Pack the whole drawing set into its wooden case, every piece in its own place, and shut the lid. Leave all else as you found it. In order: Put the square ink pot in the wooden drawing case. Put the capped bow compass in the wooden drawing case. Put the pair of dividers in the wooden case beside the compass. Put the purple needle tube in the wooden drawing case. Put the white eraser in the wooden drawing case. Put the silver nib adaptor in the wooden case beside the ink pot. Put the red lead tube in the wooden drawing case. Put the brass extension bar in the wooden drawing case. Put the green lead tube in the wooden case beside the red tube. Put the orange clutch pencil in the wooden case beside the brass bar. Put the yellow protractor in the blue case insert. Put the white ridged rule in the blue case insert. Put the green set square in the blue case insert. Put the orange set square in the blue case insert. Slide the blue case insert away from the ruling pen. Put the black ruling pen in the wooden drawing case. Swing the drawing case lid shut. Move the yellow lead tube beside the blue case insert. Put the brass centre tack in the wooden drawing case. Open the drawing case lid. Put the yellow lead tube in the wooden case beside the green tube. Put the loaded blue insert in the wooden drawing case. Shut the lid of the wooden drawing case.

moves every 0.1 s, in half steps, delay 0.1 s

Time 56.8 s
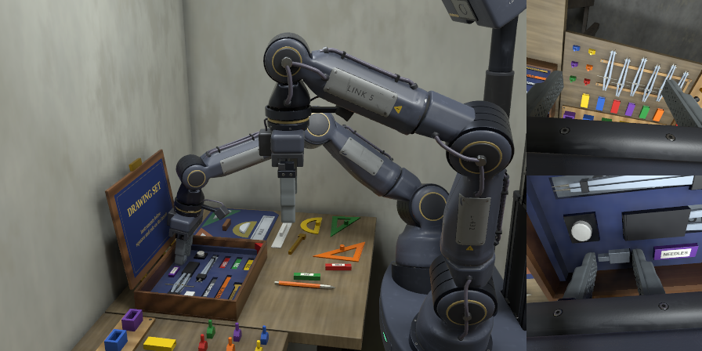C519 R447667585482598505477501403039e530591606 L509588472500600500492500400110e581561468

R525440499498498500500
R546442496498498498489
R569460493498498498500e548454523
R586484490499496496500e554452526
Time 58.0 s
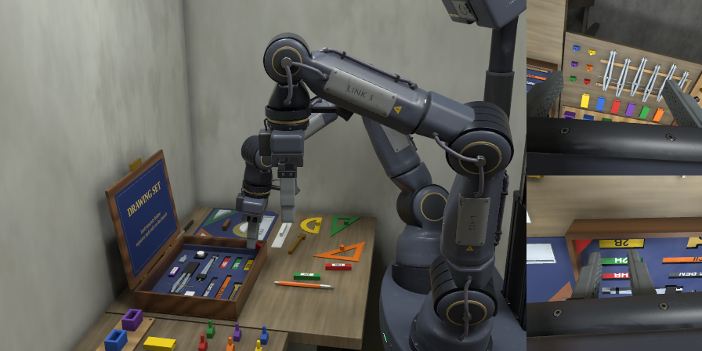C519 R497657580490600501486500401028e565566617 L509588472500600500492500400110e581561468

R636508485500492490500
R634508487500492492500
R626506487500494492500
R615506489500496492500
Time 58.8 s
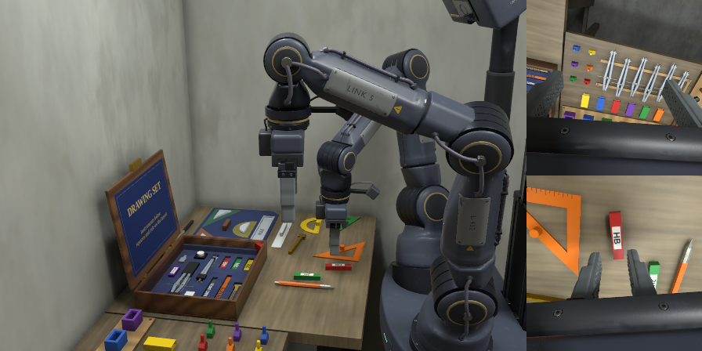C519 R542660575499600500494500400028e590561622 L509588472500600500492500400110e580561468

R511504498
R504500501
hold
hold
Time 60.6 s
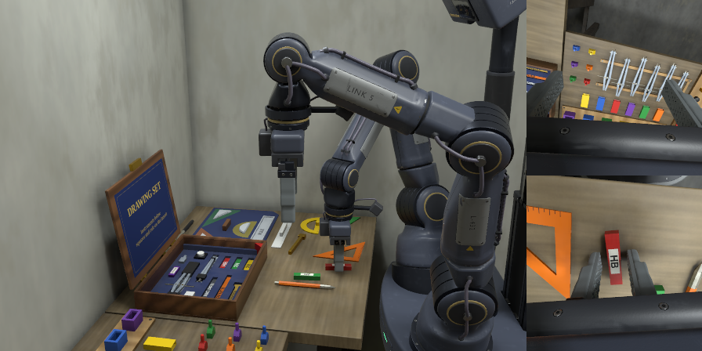C519 R542670574501600500494500400028e581561620 L509588472500600500492500400110e580561468

R502498500
hold
hold
R502498500500500500495
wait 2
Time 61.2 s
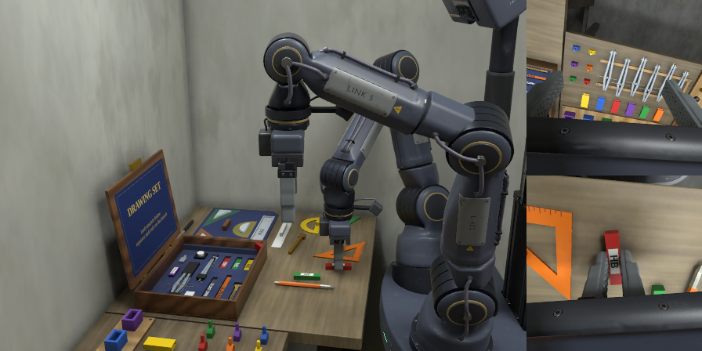C519 R542670574501600500494500400013e581561620 L509588472500600500492500400110e580561468

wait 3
R502486500
R500468500500498502500
R492444500500490502500
R479428503500480500500
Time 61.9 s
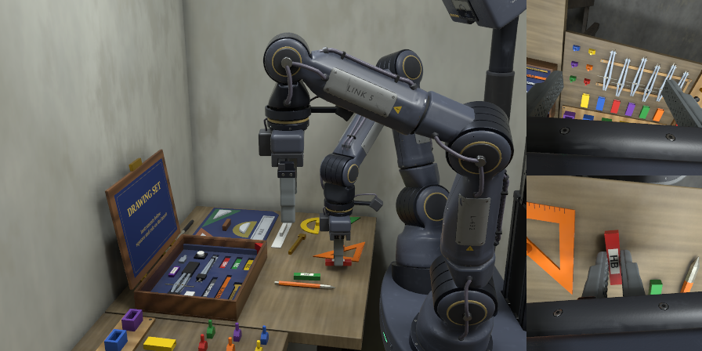C519 R541664574500600500497500400013e586561621 L509588472500600500492500400110e580561468

R447436507500466498500
R416456510500454500500
R391480513500440500500
R380492514500428500500
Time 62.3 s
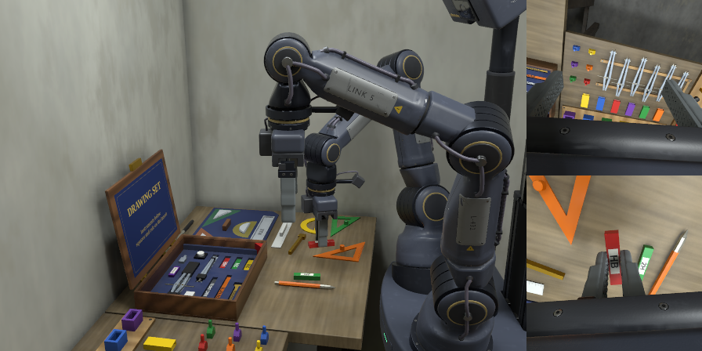C519 R525654576501600500528499404013e580562621 L509588472500600500492500400110e580561468

R380498514500422500500
R380498514500420502500
R384500513500422502500e411540503
R389500512502428502500
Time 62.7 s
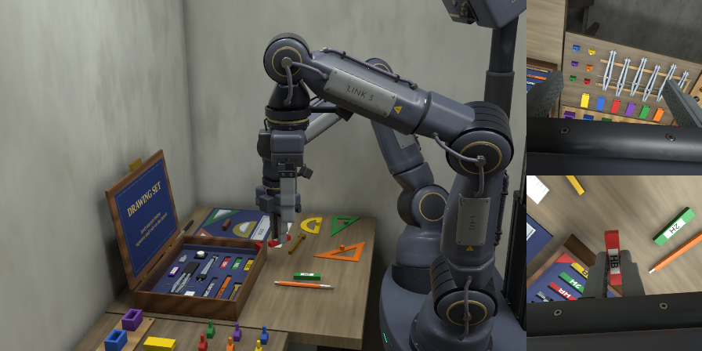C519 R501654579501600500575499433013e561568620 L509588472500600500492500400110e581561468

R393502513502436502500
R397506512500442502500
R411520511500454502500
R428534509500464502500
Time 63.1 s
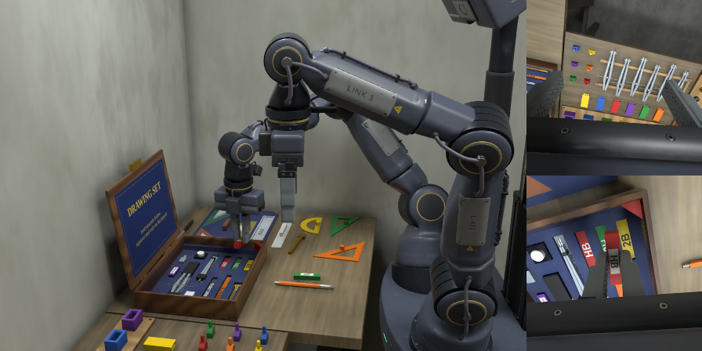C519 R481655581501600500594499465013e549576619 L509588472500600500492500400110e581561468

R458540505500480502500
R481542502
R496534501
R500524500
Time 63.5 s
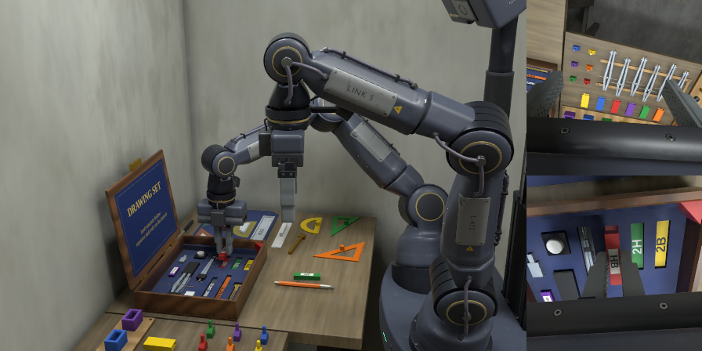C519 R473664582501600500597500477013e539584618 L509588472500600500492500400110e581561468

R502510500
hold
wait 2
R500502498
R500504498500498500500
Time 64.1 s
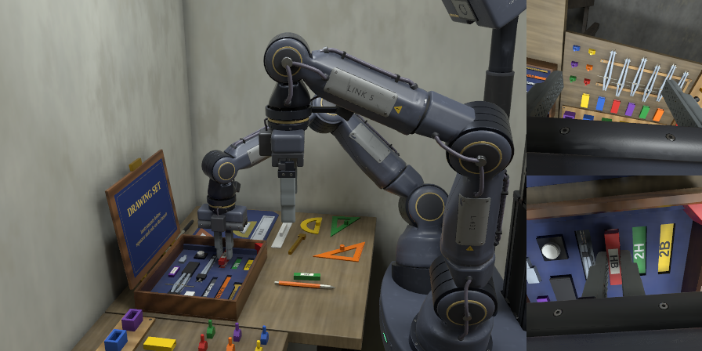C519 R473666582500600500597500477013e539584618 L509588472500600500492500400110e581561468

R500508500
R502508500
R502510500
R502506500
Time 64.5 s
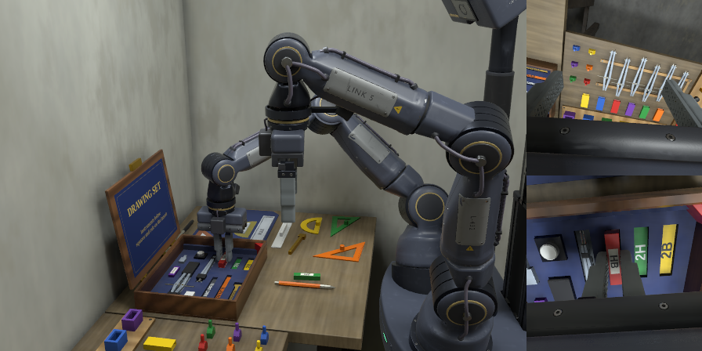C519 R473668582501600500598500478013e538585618 L509588472500600500492500400110e581561468

hold
hold
R502500500502500500510
R502500500502500500506
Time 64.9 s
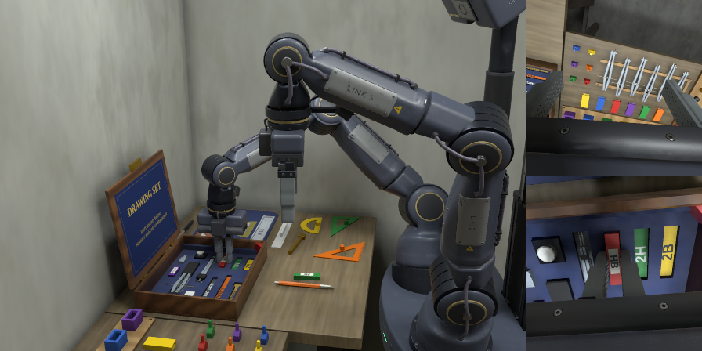C519 R473669582500600501598500478013e538585618 L509588472500600500492500400110e581561468

R502500500500500500500
hold
hold
hold
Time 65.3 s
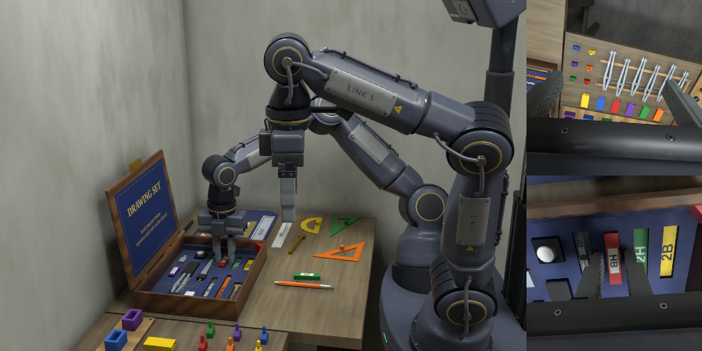C519 R473669582500600501598500478019e538585618 L509588472500600500492500400110e581561468

R502498500
R502486500
R502470500
R507446504500502500500
R519434508
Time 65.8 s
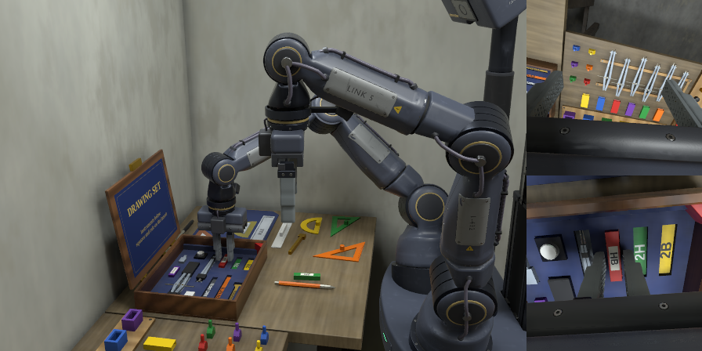C519 R473666582500600501598500478019e539584618 L509588472500600500492500400110e581561468

R543440520500504500500
R567462531500506500503
R585482540500508500500
R593492543500510500500
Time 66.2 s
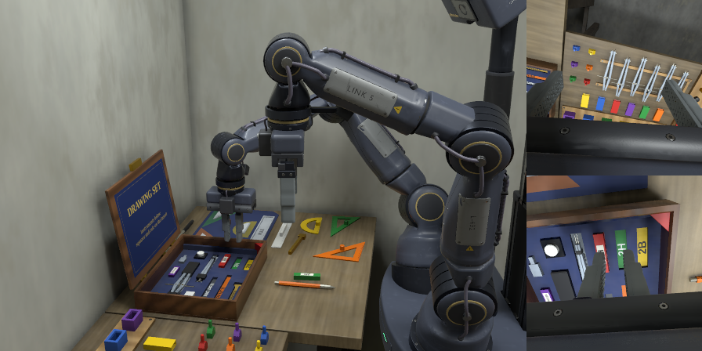C519 R483655587500600501597500474019e552574623 L509588472500600500492500400110e581561468

R599498545498510500500
R602500547498510500500
R602502547500510500500
R591506543500508500500
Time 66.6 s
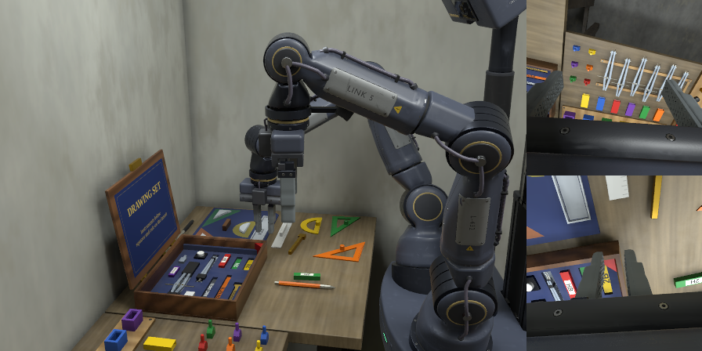C519 R501654595500600500595500468022e567568627 L509588472500600500492500400110e581561468

R571518530500506498500
R547530521
R524532512
R509524504500500500500
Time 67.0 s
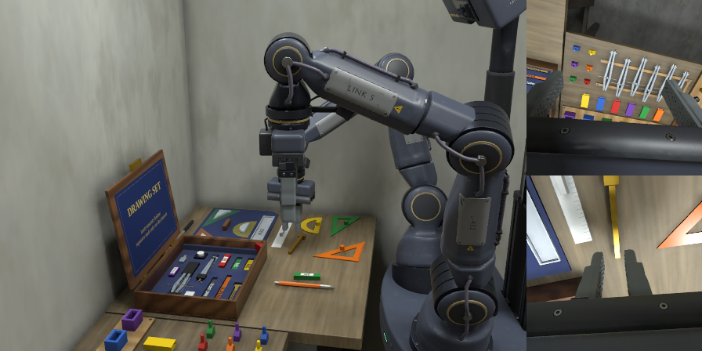C519 R517659602500600500593500464022e581564628 L509588472500600500492500400110e580561468

hold
hold
R500500500
hold
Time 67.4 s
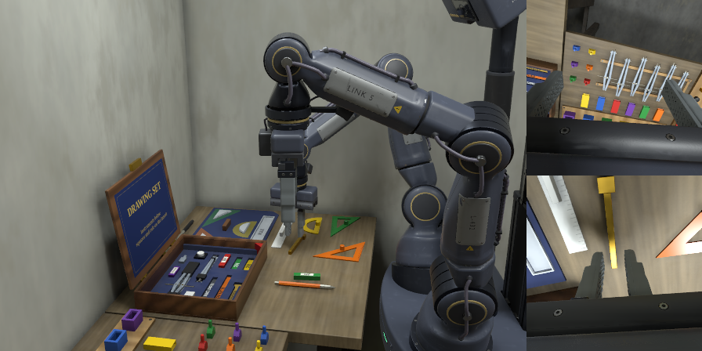C519 R517661602500600500593500464022e580565628 L509588472500600500492500400110e580561468

hold
R502498500
R502500500
R502512500
R500526500
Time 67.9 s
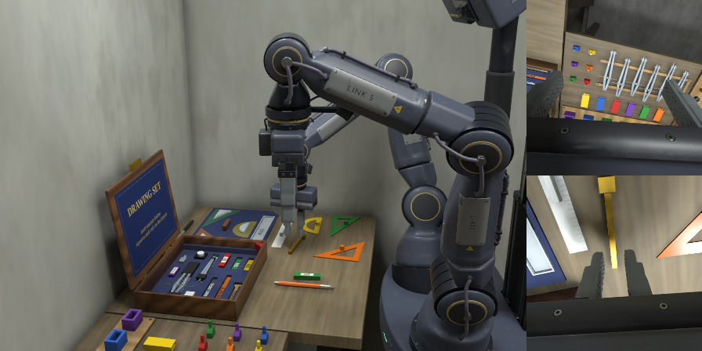C519 R517662602500600500593500464022e579565629 L509588472500600500492500400110e580561468

R500534500
R500534500
R500526500
R500516500
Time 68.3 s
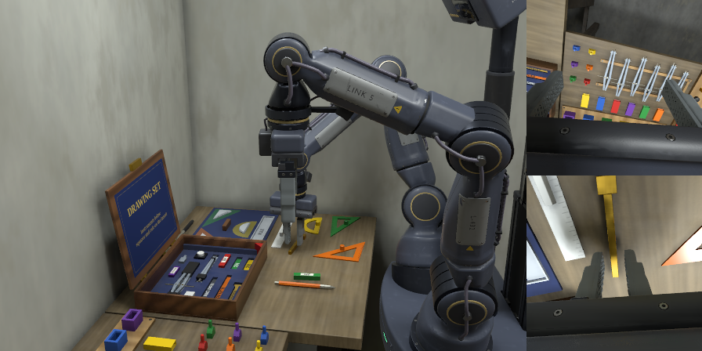C519 R517669602500600500593500464022e575566629 L509588472500600500492500400110e580561468

R502508500
R502502500
hold
R500498500500500502478
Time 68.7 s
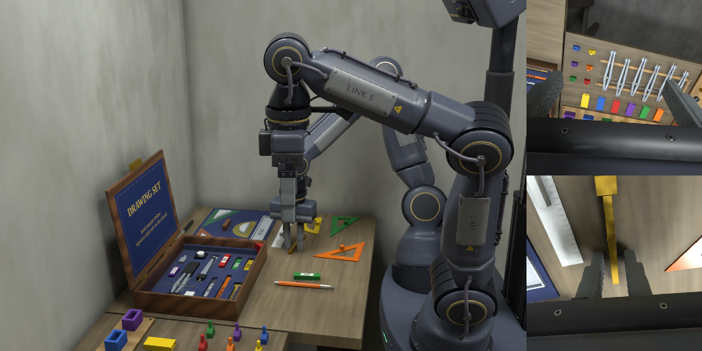C519 R517670602500600500593500464022e574566629 L509588472500600500492500400110e581561468

hold
hold
hold
hold
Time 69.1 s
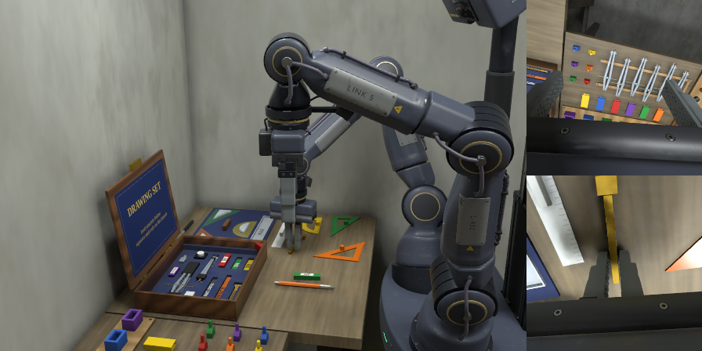C519 R516670602500600500593500464007e575566629 L509588472500600500492500400110e581561468

hold
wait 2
R502484500
R500466498
R496440491
